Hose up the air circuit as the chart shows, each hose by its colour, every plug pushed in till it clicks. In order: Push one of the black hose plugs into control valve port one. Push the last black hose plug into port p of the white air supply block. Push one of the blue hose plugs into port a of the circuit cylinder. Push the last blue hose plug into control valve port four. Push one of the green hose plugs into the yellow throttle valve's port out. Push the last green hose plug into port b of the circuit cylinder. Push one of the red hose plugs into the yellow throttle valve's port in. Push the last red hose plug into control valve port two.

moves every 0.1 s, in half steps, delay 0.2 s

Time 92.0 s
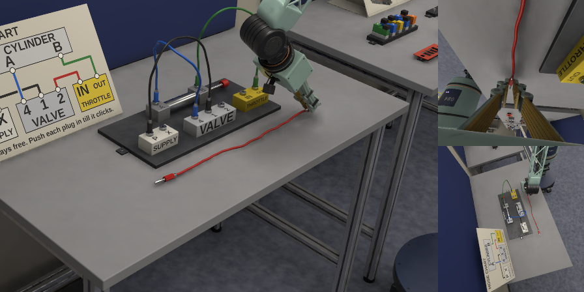C531 R583731695547574548433495574012e607570670

R491462490536504550500
R491466488531504554500
R488470485525504555500
R487472483519504555500
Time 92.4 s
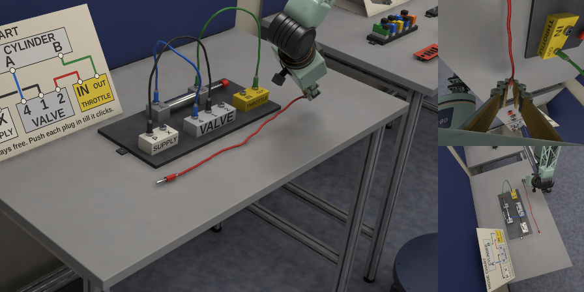C531 R582722694527572564444457571012e617560660

R485474481513504557500
R485476481507504556500
R484478479500504556500
R484482479496506555500
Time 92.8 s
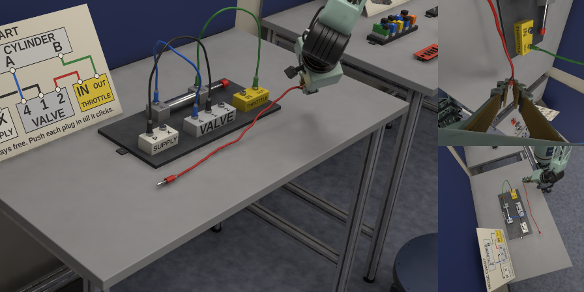C531 R579716691502567574470430565012e627554651

R482482480490506555500
R478482481485508552500
R477482483481508551500
R475484486476510550500
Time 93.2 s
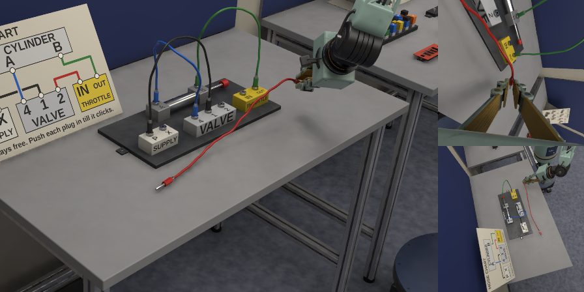C531 R576712687478565573503425567012e634548647

R474484488472512549500
R471484491467514546500
R467486494464516545500
R465486499462518543500
